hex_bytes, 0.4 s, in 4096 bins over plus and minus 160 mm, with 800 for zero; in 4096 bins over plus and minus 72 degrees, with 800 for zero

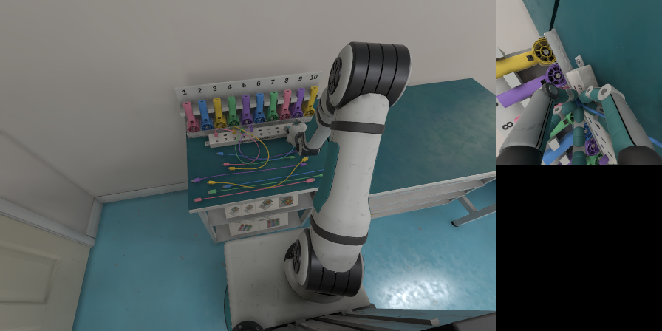R 217 707 685, 1 53 85, -95 27 -16, 14, tips 0 -17 144, 13 -4 142, 8 12 143, -9 11 142, -13 -5 142. Base. Head -10 56. Camera 756, 0 83 56, 100 0 0

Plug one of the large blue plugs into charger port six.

7FF7E276B7BB94979CFFF80080E7FC7F38077FC7FE7F280280E7E47FC80F810801800800800800800
